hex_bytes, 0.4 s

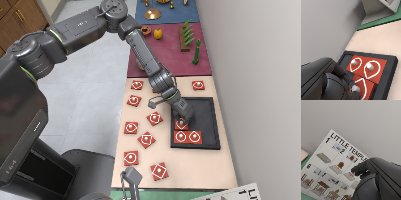R 25 426 -5, 0 100 0, 98 0 -22, 81, tips 13 -10 103, 18 89 104, 3 90 105, -11 90 102, -24 88 86. L 80 662 378, 1 100 0, -84 1 54, 2, tips 13 -28 105, 14 -49 106, 5 -37 57, -8 -35 50, -18 -34 45. Base. Camera 703, -6 80 60, 100 7 0

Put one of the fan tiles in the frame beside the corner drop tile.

80080080080080080000080080080080080080080080080080080080080080080082981384F800800800FFF800800800800800800800800800800800800800800800800800800
